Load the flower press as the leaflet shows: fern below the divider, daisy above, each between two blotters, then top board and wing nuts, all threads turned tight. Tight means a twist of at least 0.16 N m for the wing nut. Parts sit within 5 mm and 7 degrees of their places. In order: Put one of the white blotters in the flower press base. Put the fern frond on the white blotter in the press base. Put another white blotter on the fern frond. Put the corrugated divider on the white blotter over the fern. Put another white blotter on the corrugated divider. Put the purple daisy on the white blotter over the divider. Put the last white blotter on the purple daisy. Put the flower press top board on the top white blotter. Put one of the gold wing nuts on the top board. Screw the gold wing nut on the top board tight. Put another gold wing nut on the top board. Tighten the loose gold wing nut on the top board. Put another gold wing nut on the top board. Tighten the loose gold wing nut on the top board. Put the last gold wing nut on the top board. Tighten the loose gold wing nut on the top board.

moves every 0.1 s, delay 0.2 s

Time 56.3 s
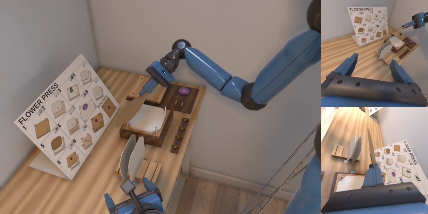C544 R484686459432545442435426519002e583673441 L479675355462550578590500545094e574678319

R515534530514498523500
R514535529514498522500
R513533527514498520500
R510525520511499515500
R507516513507500510500
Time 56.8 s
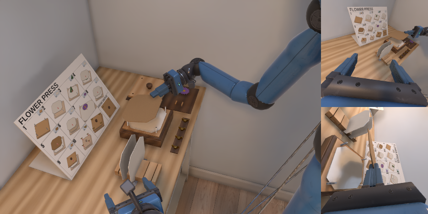C544 R493703476418522447477403495002e588673445 L479675355462550578590500545094e574678319

R504507506504500505500
hold
hold
R500509499
R500518500
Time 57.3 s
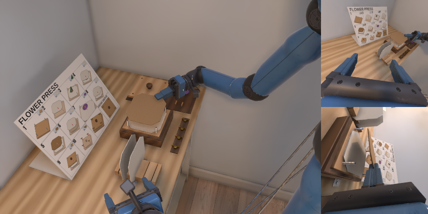C544 R497711482415513449494402483002e586670452 L479675355462550578590500545094e574678319

R500519501499499500500
R500516501
R500514500
R500511500499500500511
R500505500
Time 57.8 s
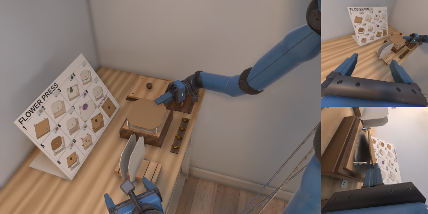C544 R497719482416513448495401484002e582667457 L479675355462550578590500545094e574678319

hold
hold
hold
hold
hold
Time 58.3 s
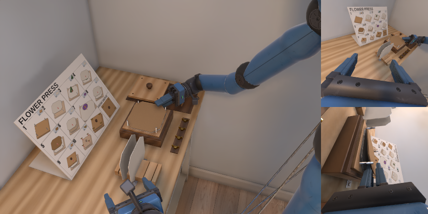C544 R496722482416512448495401485013e580665461 L479675355462550578590500545094e574678319

hold
R506500507502500499500
R511499514505500498500
R512491515508500498500
R509483511509500496507
R503478501505501491500
R497477490501502487500
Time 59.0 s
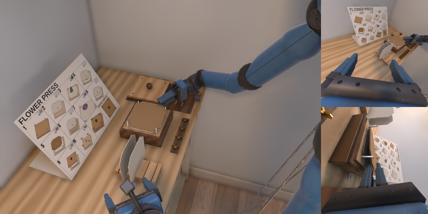C544 R499721486416517448493402480013e583666459 L478675355462550578590500545094e574678319

R494478482499502484500
R491483470491504476500
R487489457483507468500
R486492451480508464500
R486492449480507464500
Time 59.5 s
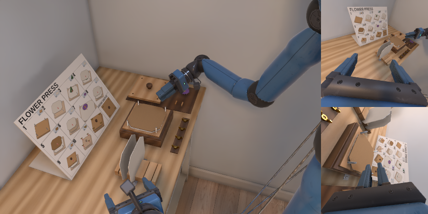C544 R499709480423542451463409480020e589673444 L479675355462550578590500545094e574678319

R486496449479508463500
R487501449479508463500
R488506449480508464500
R489509453481507466500
R491507464485505474500
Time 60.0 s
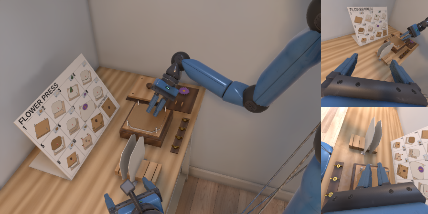C544 R491707452454565440413454517020e582673440 L479675355462550578590500545094e574678319

R494504476490504482500
R498502488495502491500
hold
R500499500
R500499500
